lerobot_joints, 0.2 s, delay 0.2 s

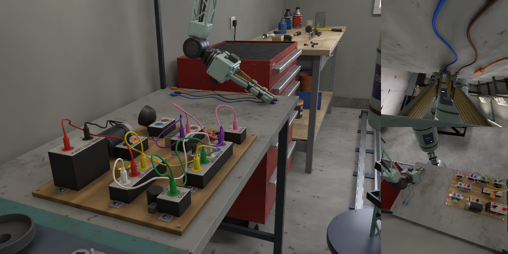R joints 28 67 99 7 71 2, 482 -193 27, -68 50 -54, -59 -81 0, 11. Torso joints 260. Base. Camera 1008 1030 397, -17 -92 -34, -98 20 -5
{"j1.pos": 27.8, "j2.pos": 66.6, "j3.pos": 99.3, "j4.pos": 7.3, "j5.pos": 71.3, "j6.pos": 2.0, "grip.pos": 6, "t1.pos": 259.9, "forward.pos": 0.0, "left.pos": 0.0, "turn_left.pos": 0.0}

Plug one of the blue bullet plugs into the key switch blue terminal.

{"j1.pos": 25.9, "j2.pos": 64.2, "j3.pos": 100.4, "j4.pos": 6.7, "j5.pos": 71.5, "j6.pos": 4.7, "grip.pos": 0, "t1.pos": 260.0, "forward.pos": 0.0, "left.pos": -0.1, "turn_left.pos": 0.0}
